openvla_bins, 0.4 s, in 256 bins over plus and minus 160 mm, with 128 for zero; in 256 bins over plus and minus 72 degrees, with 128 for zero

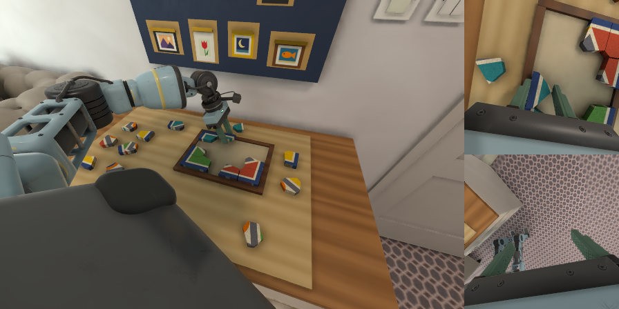R 489 251 -44, 0 70 72, 73 49 -48, 110. L -19 -69 669, 33 73 60, -32 68 -66, 42. Base. Head 43 46. Camera 477, 0 -70 -71

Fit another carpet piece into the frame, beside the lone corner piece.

128 128 128 128 128 128 255 126 130 133 128 128 128 93 128 128 128 128 128
